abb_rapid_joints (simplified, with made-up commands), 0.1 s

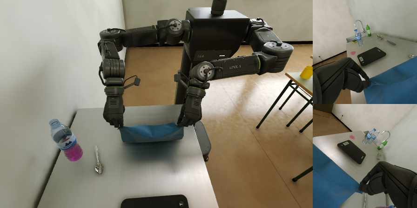R joints 52 84 -49 101 75 -57 21, 516 -458 1057, 2 1 -100, 100 -4 2, 0, tips 12 31 105, 14 41 105, 5 38 53, -9 36 47, -18 35 43. L joints 91 -11 -95 75 52 -64 103, 522 -245 1057, 1 -38 -92, -100 2 -2, 0, tips 13 -33 104, 14 -45 105, 6 -37 53, -8 -36 47, -18 -35 43. Torso joints 776. Camera 888 -363 1504, -73 6 -68, 7 100 1
T_ROB_R: MoveAbsJ [51.8,84.2,-49.2,100.6,74.7,-56.7,20.8], v10, fine, tool0;
T_ROB_R: g_MoveTo 0.0;
T_ROB_R: Set_thumb [11.7,31.2,105.2];
T_ROB_R: Set_index [14.3,41.3,104.9];
T_ROB_R: Set_middle [5.3,37.7,53.2];
T_ROB_R: Set_ring [-8.6,36.2,46.9];
T_ROB_R: Set_little [-18.4,35.0,42.5];
T_ROB_L: MoveAbsJ [91.1,-10.6,-95.4,74.7,52.0,-64.3,102.9], v10, fine, tool0;
T_ROB_L: g_MoveTo 0.0;
T_ROB_L: Set_thumb [12.8,-33.2,103.6];
T_ROB_L: Set_index [13.8,-45.0,104.7];
T_ROB_L: Set_middle [5.8,-37.4,53.0];
T_ROB_L: Set_ring [-8.4,-35.7,47.1];
T_ROB_L: Set_little [-18.3,-35.2,43.0];
Set_torso [776.2];

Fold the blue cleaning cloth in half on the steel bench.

T_ROB_R: MoveAbsJ [50.5,76.0,-50.7,90.5,74.7,-52.5,10.0], v500, fine, tool0;
T_ROB_R: Set_thumb [14.2,48.3,99.0];
T_ROB_R: Set_index [17.5,28.0,98.5];
T_ROB_R: Set_middle [5.2,37.7,53.1];
T_ROB_R: Set_ring [-9.0,35.7,46.5];
T_ROB_R: Set_little [-18.1,35.0,42.5];
T_ROB_L: MoveAbsJ [83.7,-12.2,-94.6,63.0,50.0,-55.6,88.9], v500, fine, tool0;
T_ROB_L: Set_thumb [14.1,-42.4,100.4];
T_ROB_L: Set_index [15.6,-35.8,101.0];
T_ROB_L: Set_ring [-8.8,-35.2,46.7];
T_ROB_L: Set_little [-17.9,-34.5,43.0];
